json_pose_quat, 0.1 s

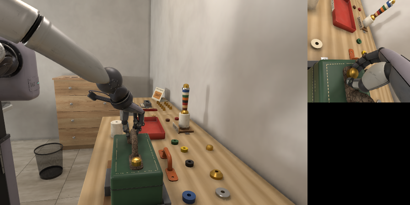R 485 -199 941, 0 0 -100, 74 68 0, 21, tips 12 21 104, 20 54 105, 5 54 106, -8 34 56. Base. Camera 454 -783 1168, 17 96 -21, 99 -17 2
{"arm": {"position": [0.485, -0.199, 0.941], "rotation": [0.000, 0.402, 0.916, 0.002], "gripper": 0.021, "thumb": [0.012, 0.021, 0.104], "index": [0.020, 0.054, 0.105], "middle": [0.005, 0.054, 0.106], "ring": [-0.008, 0.034, 0.056]}, "base": [0.000, 0.000, 0.000]}

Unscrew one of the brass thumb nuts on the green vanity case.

{"arm": {"position": [0.484, -0.199, 0.941], "gripper": 0.003, "thumb": [0.014, 0.038, 0.100], "index": [0.019, 0.048, 0.103], "middle": [0.005, 0.046, 0.103], "ring": [-0.008, 0.034, 0.053]}}
